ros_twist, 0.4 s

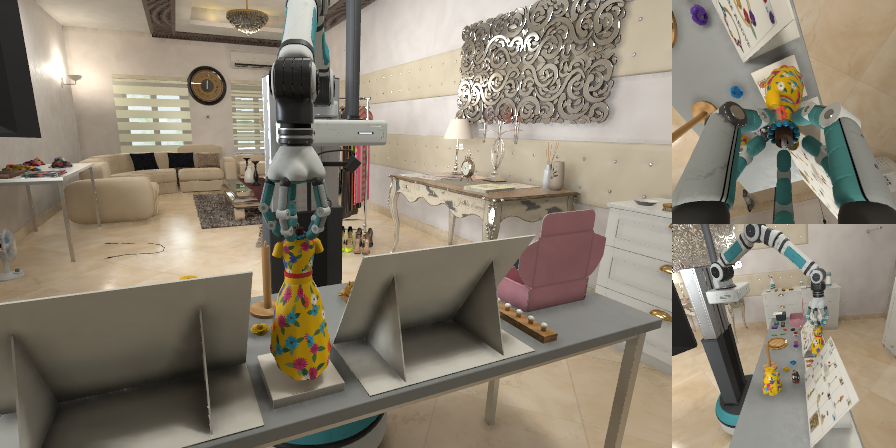R 653 -241 313, 0 0 -100, 24 -97 0, 45, tips 0 -31 147, 28 -10 146, 18 24 147, -18 25 147, -29 -10 147. Base. Camera 1306 -432 493, -90 37 -24, 38 93 1

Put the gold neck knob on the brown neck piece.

twist: {linear: {x: 0.001, y: -0.001, z: 0.025}, angular: {x: 0.00, y: 0.00, z: 0.00}}
gripper: {position: 0.046}
thumb: {thumb_x: 0.000, thumb_y: 0.000, thumb_z: 0.000}
index: {index_x: 0.000, index_y: 0.000, index_z: 0.000}
middle: {middle_x: 0.000, middle_y: 0.000, middle_z: 0.000}
ring: {ring_x: 0.000, ring_y: 0.000, ring_z: 0.000}
little: {little_x: 0.000, little_y: 0.000, little_z: 0.000}
cmd_vel: {linear: {x: 0.000, y: 0.000}, angular: {z: 0.000}}
